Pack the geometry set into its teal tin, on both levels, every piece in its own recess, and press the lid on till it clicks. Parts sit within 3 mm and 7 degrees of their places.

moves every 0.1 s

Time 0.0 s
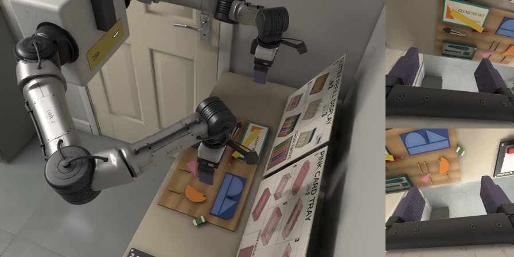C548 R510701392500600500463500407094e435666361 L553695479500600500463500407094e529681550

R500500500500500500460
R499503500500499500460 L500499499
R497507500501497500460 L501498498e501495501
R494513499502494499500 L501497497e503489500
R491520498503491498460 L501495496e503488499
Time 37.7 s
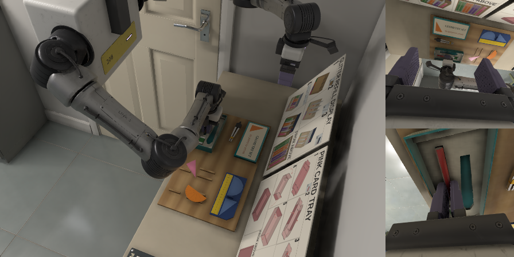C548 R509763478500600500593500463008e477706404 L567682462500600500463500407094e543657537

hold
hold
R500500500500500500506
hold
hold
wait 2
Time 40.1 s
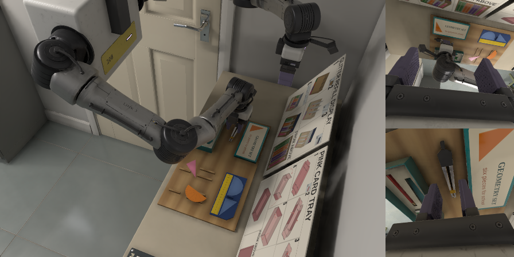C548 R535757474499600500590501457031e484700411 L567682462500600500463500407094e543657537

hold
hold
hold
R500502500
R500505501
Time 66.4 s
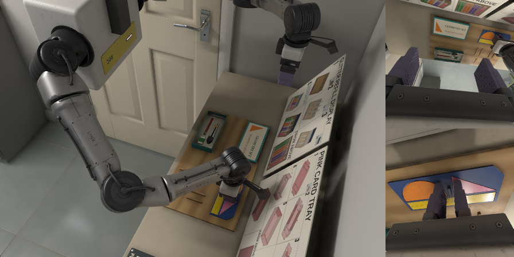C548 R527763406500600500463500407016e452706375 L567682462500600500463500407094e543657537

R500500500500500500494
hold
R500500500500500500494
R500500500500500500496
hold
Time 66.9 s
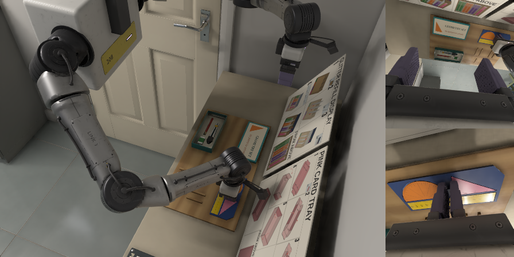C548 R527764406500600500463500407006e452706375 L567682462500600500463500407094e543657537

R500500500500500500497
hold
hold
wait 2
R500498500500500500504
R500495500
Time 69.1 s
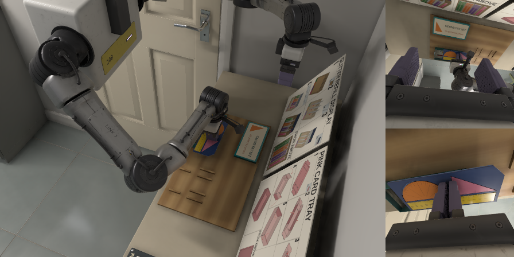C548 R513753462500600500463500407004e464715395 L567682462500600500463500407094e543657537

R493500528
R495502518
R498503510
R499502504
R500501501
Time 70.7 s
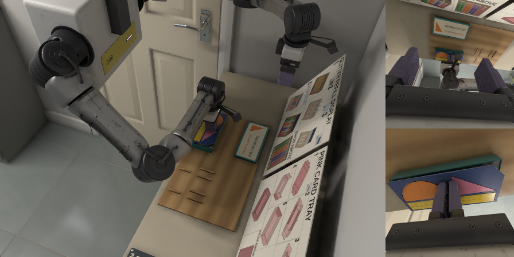C548 R513755473503600496463498407004e469718405 L567682462500600500463500407094e543657537

R500502501
hold
R499502501
R499502501
R499503502
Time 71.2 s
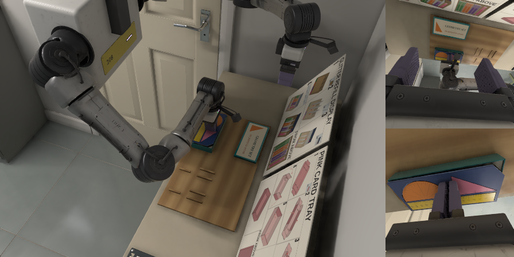C548 R513756473504600497463498407004e468718406 L567682462500600500463500407094e543657537

R499504502501500501500e500499500
R500506501502500502500
R501506499503500502500
R500506499503500502500
R500505500
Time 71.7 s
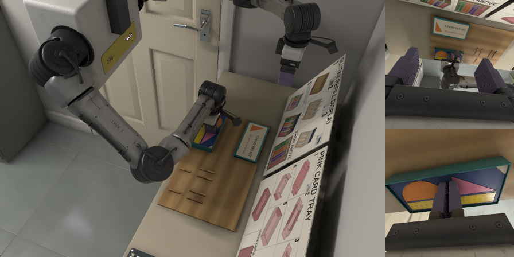C548 R513759474500600500463501407004e467719405 L567682462500600500463500407094e543657537

R500504500
hold
R500501500500500500510
hold
hold
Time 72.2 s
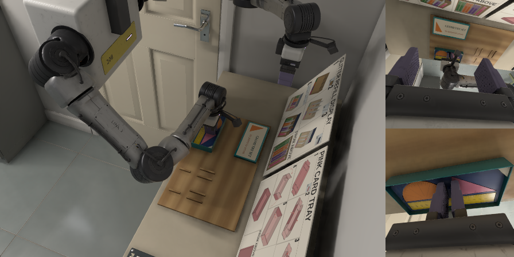C548 R513760474500600501463501407014e467719406 L567682462500600500463500407094e543657537

hold
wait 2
R500497500
R500493500
R502488499500498500500
R504487499500495500540
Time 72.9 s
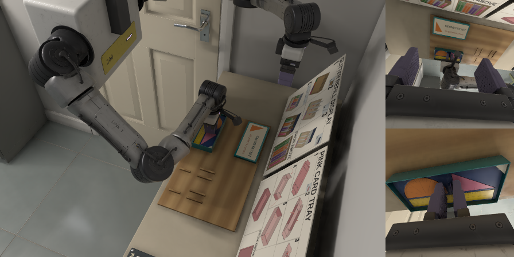C548 R513757474500600501464501407014e468718405 L567682462500600500463500407094e543657537

R511490497500487500540
R519496496500478500540
R528499494500468500540
R535499492500460500540
R539500490500455500540
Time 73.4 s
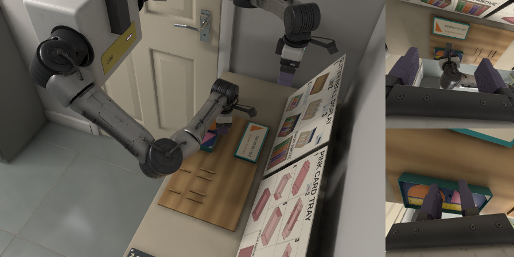C548 R524755471500600501510501401035e475709405 L567682462500600500463500407094e543657537

R540500490500452500540
R540500491500452500540
R539499491500453499540
R534499492500459499500e516480512
R527500494500467499500e513484512
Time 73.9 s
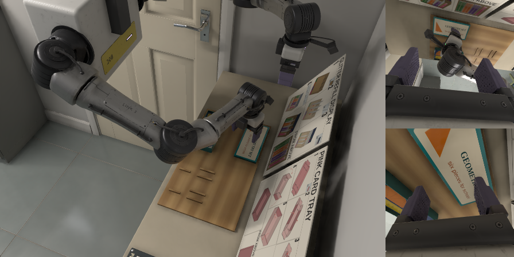C548 R545755466499600500581501441080e485698411 L567682462500600500463500407094e543657537

R518502496500478499500
R510503498500488500500
R504503499500495500500
R501502500
hold
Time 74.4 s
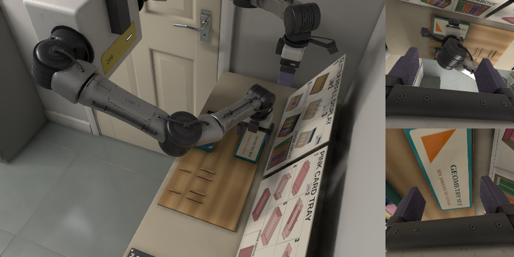C548 R550756465500600500592500461093e488695414 L567682462500600500463500407094e543657537

hold
hold
R500503500
R500507500
R499511500
R499514500
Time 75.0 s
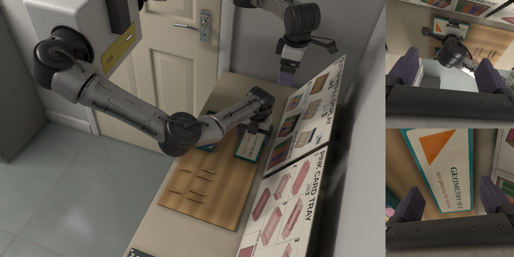C548 R550759464500600500592500461093e487697415 L567682462500600500463500407094e543657537

R500515500
R500513500
R500508500
R500504500
hold
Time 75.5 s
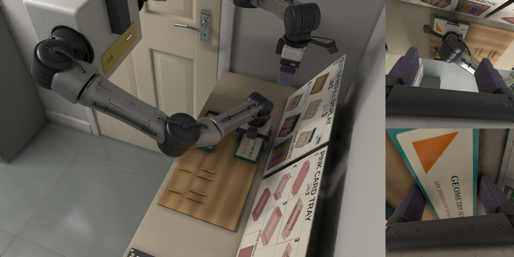C548 R550764464500600500592500461093e487699417 L567682462500600500463500407094e543657537

R500501500
R500500500500500500480
hold
hold
hold
hold
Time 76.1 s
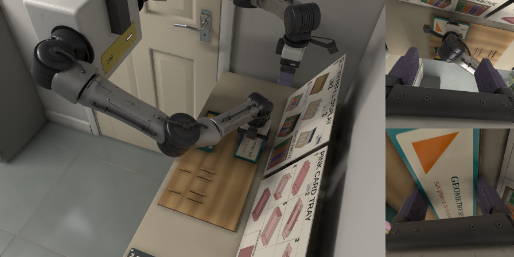C548 R550765464500600500592500461081e486699417 L567682462500600500463500407094e543657537

hold
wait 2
R500497500500500500490
R500493500
R496485500
R490480501
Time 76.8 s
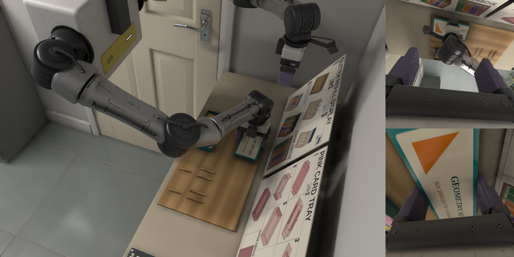C548 R549761465500600500592500461080e487698415 L567682462500600500463500407094e543657537

R479480503500499500500
R467485506
R456492507e489502476
R450498508
R453501507500499501500
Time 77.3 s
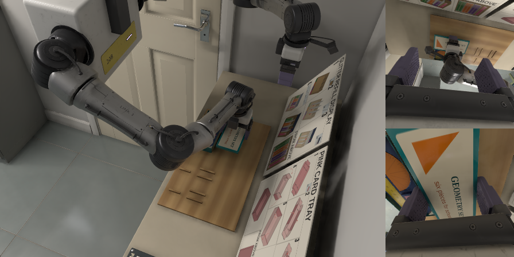C548 R531754468501600500592499461080e482698403 L567682462500600500463500407094e543657537

R460502506
R473502504
R485503503
R494503502
R498502501
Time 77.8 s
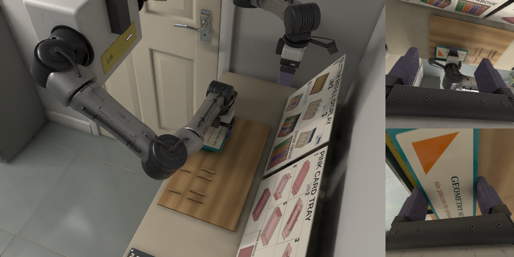C548 R518756470500600500593500462080e478702399 L567682462500600500463500407094e543657537

hold
hold
hold
R496500503501500501500
R492500507502500502500
R488501510502500502500
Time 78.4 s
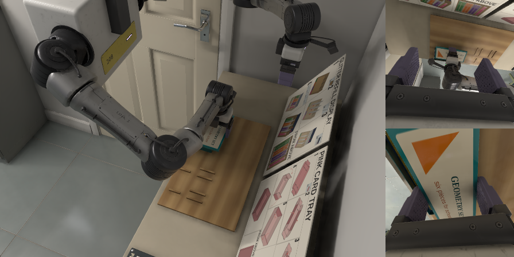C548 R517756471498600502593502462080e477702400 L567682462500600500463500407094e543657537

R486501511502500503500
R489501508502500502500
R494500505502500501500
R498501501501500501500
R500502500
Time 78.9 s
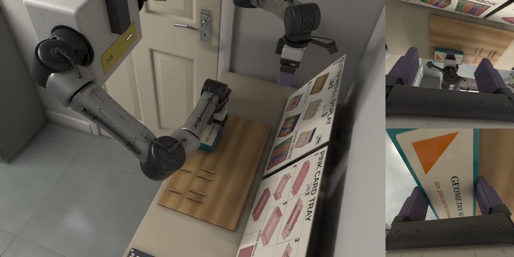C548 R512756475495600505592506462080e476705400 L567682462500600500463500407094e543657537

R500503500
R500503501
R499502502
R499501502
R499501502
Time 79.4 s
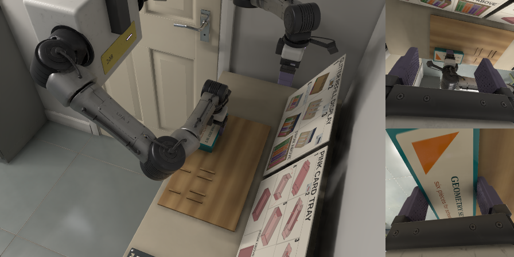C548 R512757475495600505592506462080e476705401 L567682462500600500463500407094e543657537

R499501502
R499502502498500498500
R499503501497500497500
R500503501497500497500
R500503500
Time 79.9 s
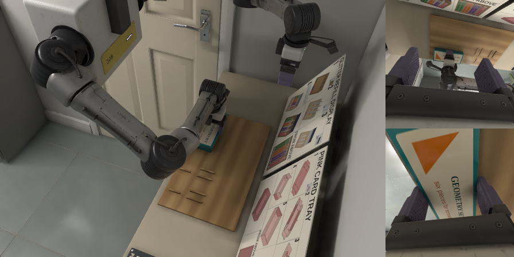C548 R512759476498600501593502462080e477705402 L567682462500600500463500407094e543657537

R500502500499500499500
hold
hold
hold
R500502500
R500504500
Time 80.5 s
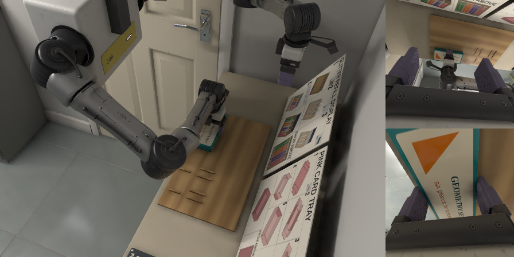C548 R512760476499600500593501462080e477706403 L567682462500600500463500407094e543657537

R500505500
R500507500
R500508500
R500510500
R499510500
hold
R499511500
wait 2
R499508500
R499505500
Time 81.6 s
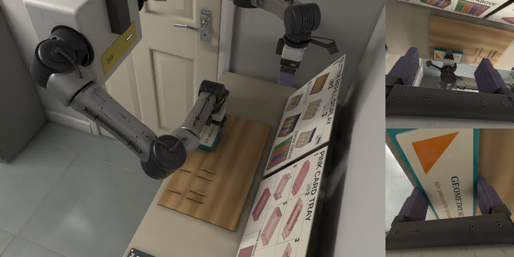C548 R512760476500600500593500462080e477706403 L568682462500600500463500407094e543657537

R499502500
R499501500500500501514
R499500500
hold
hold
hold
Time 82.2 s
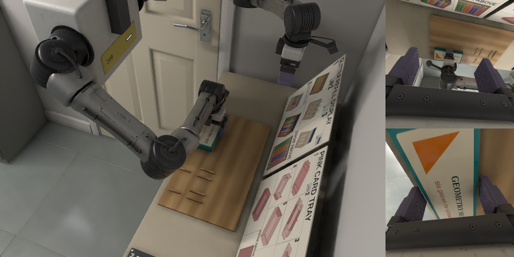C548 R511760476499600500593501462094e476706403 L567682462500600500463500407094e543657537

hold
hold
R500499500
R500496500
R500489499
R501481497
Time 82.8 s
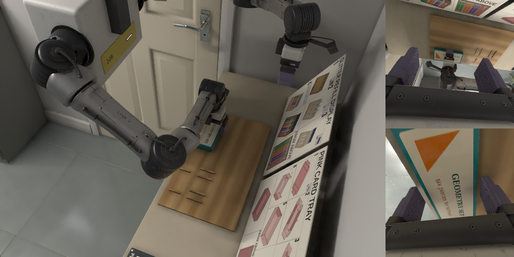C548 R511758476499600500593501463094e477705402 L567682462500600500463500407094e543657537

R501472490e505483488
R500464482
R500461475
R500463474
R500469481
